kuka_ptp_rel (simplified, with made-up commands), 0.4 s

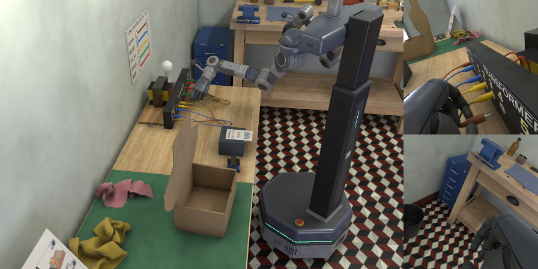R joints 53 42 -44 123 20 -114 50, 451 -301 194, 13 17 -98, 78 -62 -1, 9, tips 18 30 107, 18 64 108, 6 43 74, -10 40 66, -22 40 59. L joints -24 47 45 53 -88 -91 120, 556 362 32, 21 43 -88, 56 -79 -25, 1, tips 18 -34 106, 18 -57 108, 7 -44 66, -10 -42 59, -21 -40 53. Torso joints 556. Base. Camera -757 1614 1089, 58 -58 -57, -72 -70 -1

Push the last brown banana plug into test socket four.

R: GRIP(9.3)
L: PTP_REL {A1 0.21, A2 -0.12, A3 0.00, A4 0.11, A5 0.07, A6 0.22, A7 -0.13}
L: GRIP(0.0)
